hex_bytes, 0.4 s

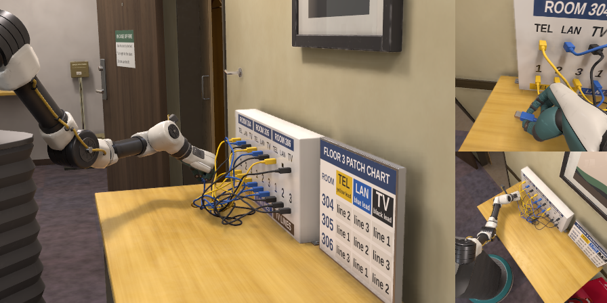R -81 444 1862, -1 84 55, 100 -1 3, 3, tips 15 34 124, 16 59 125, 7 45 63, -10 42 56, -22 41 51. Base. Camera 496, 0 19 98, 100 2 0

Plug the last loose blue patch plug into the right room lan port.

6B577F710800800800FFF80882E7E880C7D57EA800800800800800800800800800800800800
